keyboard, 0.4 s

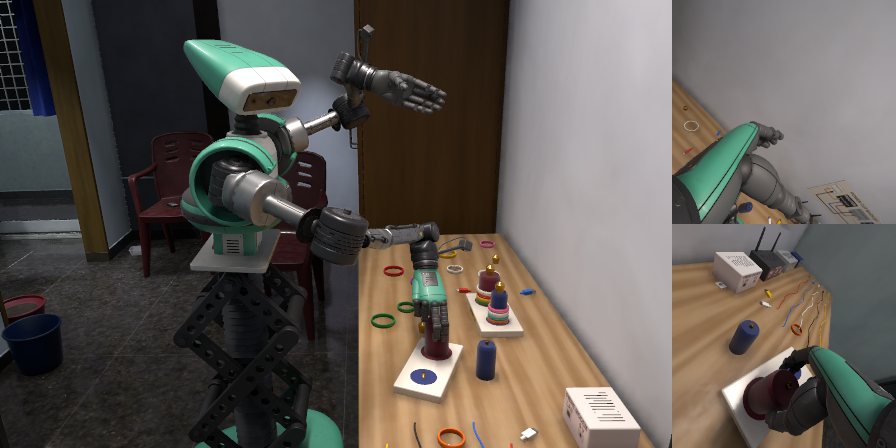R 208 653 1112, 0 100 0, 2 0 -100, 58, tips 16 11 124, 24 84 125, 7 83 125, -10 43 56, -22 41 51. L 197 131 1284, 47 20 -86, -82 -26 -51, 96, tips 15 12 123, 21 -106 124, 4 -106 125, -13 -107 122, -28 -104 102. Base. Camera 742, -1 33 94, 100 4 0

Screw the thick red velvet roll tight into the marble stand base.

R> s1 q35 z14 thumb -1 -5 0 index 0 4 0 middle 0 4 0 ring 0 -2 4 little -1 0 3
